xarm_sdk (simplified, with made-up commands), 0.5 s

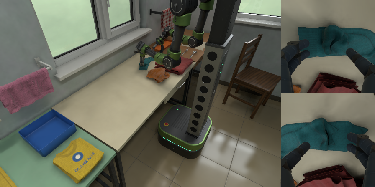R 505 -247 208, 14 19 -97, -46 -86 -23, 71, tips 0 -44 145, 12 44 147, -12 44 146. L 513 9 208, 13 -20 -97, 41 -88 23, 71, tips 0 44 146, 12 -44 146, -12 -44 147. Base. Camera -327 1219 979, 46 -63 -62, -82 -57 -3
right.set_servo_cartesian([504.8, -247.2, 207.8, -166.7, -1.9, -28.5])
right.set_gripper_position(477)
right.move_thumb(0.0, -44.3, 145.1)
right.move_index(11.5, 43.6, 146.6)
right.move_middle(-11.5, 43.7, 146.4)
left.set_servo_cartesian([512.6, 9.2, 207.6, 166.6, -1.8, 25.1])
left.set_gripper_position(476)
left.move_thumb(0.0, 44.1, 145.7)
left.move_index(11.5, -43.6, 146.5)
left.move_middle(-11.5, -43.6, 146.7)
base.move(0.0, 0.0, 0.0)

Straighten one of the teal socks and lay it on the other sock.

right.set_servo_cartesian([522.3, -217.0, 209.3, -160.7, -0.2, -28.1])
right.move_index(11.5, 43.5, 146.6)
right.move_middle(-11.5, 43.6, 146.4)
left.set_servo_cartesian([531.7, -23.6, 209.3, 160.9, -0.1, 24.9])
left.set_gripper_position(474)
left.move_thumb(0.0, 43.9, 145.3)
left.move_index(11.5, -43.5, 146.4)
left.move_middle(-11.5, -43.7, 146.7)
base.move(0.1, 0.0, 0.0)
